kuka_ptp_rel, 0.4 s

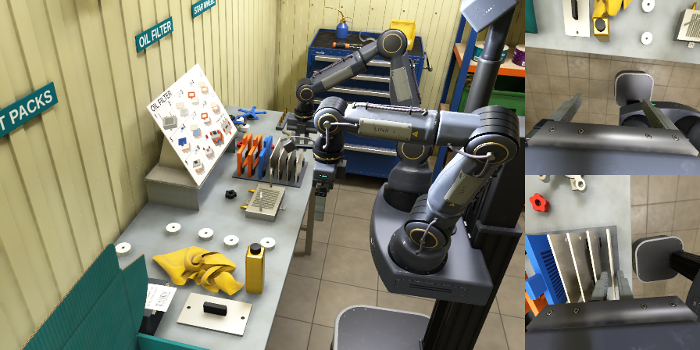R joints 15 20 11 102 -28 60 -75, 441 -290 119, 0 0 -100, -100 7 0, 17. L joints -22 -5 -14 100 -21 88 5, 341 280 291, 0 0 -100, -6 -100 0, 110. Torso joints 511. Base. Camera 337 1165 918, 14 -83 -54, -98 -18 2

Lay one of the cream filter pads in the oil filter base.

R: PTP_REL {A1 0.38, A2 1.82, A3 -0.65, A4 0.88, A5 -0.99, A6 -2.75, A7 0.59}
